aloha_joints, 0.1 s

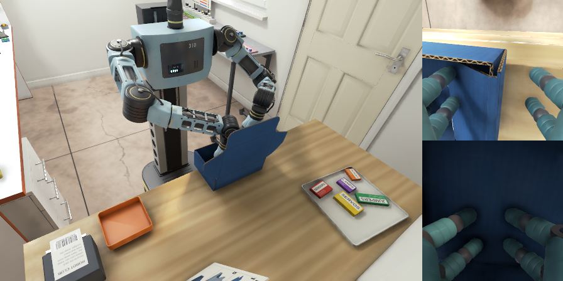R joints 81 13 -102 76 85 -75 -30, 491 -20 796, 0 0 -100, -9 100 0, 28, tips 19 -24 130, 19 20 129, -19 20 129, -19 -19 129. L joints 37 38 -45 110 62 -98 -37, 434 131 834, -1 -21 -98, -2 98 -21, 75, tips 19 45 131, 19 -46 131, -19 -45 131, -19 46 131. Torso joints 659. Base. Camera 982 -432 1513, -62 43 -66, 53 85 5
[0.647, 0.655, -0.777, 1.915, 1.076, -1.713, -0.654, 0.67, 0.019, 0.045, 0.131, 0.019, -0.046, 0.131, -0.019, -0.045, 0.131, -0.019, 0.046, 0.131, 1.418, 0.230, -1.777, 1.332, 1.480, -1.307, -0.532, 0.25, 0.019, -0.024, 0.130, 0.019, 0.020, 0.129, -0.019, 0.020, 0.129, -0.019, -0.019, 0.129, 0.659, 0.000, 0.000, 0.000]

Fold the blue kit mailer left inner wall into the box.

[0.642, 0.660, -0.776, 1.925, 1.077, -1.714, -0.647, 0.67, 0.019, 0.046, 0.131, 0.019, -0.046, 0.131, -0.019, -0.043, 0.131, -0.019, 0.046, 0.131, 1.418, 0.232, -1.778, 1.340, 1.475, -1.303, -0.526, 0.14, 0.019, -0.018, 0.129, 0.019, 0.013, 0.128, -0.019, 0.013, 0.128, -0.019, -0.013, 0.128, 0.660, 0.000, 0.000, 0.000]
